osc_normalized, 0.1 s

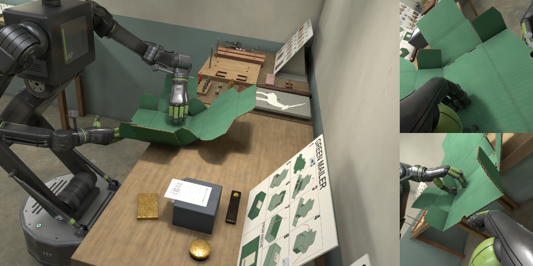R 249 -42 813, -8 99 -7, 98 7 -18, 96, tips 15 -12 123, 22 106 124, 4 106 125, -12 106 122, -28 105 102. L 472 49 840, -2 8 -100, -24 97 9, 36, tips 15 -22 124, 21 -73 125, 5 -72 125, -12 -73 121, -27 -75 109. Base. Camera 776 -1059 1507, -14 83 -54, 97 23 10

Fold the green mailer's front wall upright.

[0.049, 0.011, 0.010, 0.000, 0.000, 0.000, -1.00, 0.000, 0.000, 0.000, 0.000, 0.000, 0.000, 0.000, 0.000, 0.000, 0.000, 0.000, 0.000, 0.000, 0.000, 0.000, 0.000, 0.000, 0.000, 0.000, 0.000, 0.000, 0.14, 0.000, 0.000, 0.000, 0.000, 0.000, 0.000, 0.000, 0.000, 0.000, 0.000, 0.000, 0.000, 0.000, 0.000, 0.000, 0.000, 0.000, 0.000]
